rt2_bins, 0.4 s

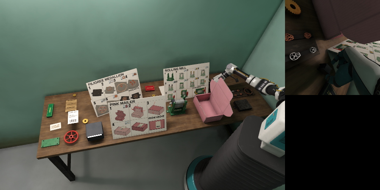R 427 -525 48, 33 -9 -94, 28 96 0, 22, tips 15 21 124, 15 72 125, 6 44 74, -10 40 66, -21 39 60. Base. Camera 395 832 1319, 32 -55 -77, -84 -53 3

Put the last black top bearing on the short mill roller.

0 128 128 120 128 128 128 197 128 128 128 128 128 128 128 128 128 128 128 128 128 128 128 128 128 128
